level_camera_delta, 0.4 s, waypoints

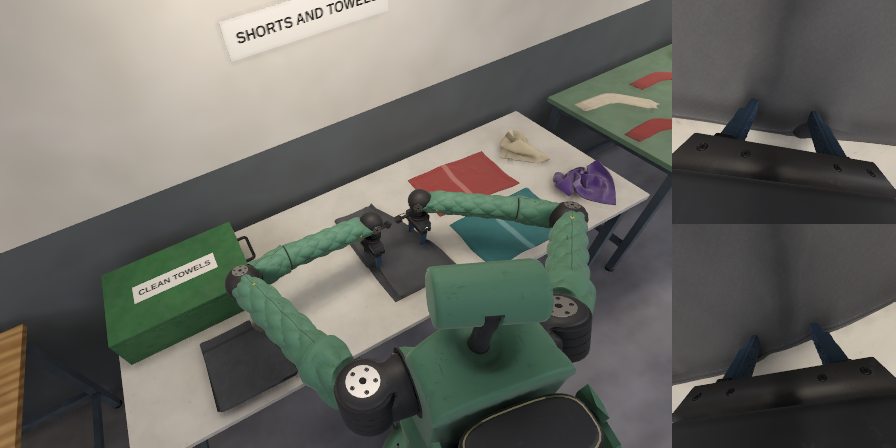R 196 1296 1047, -1 100 0, -45 0 89, 70. L 8 1295 950, 0 100 0, 45 0 -89, 70. Base. Camera 1317, -8 75 66, 99 11 0

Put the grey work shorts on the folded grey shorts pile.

R500505500500500500500 L500506500 B500500500
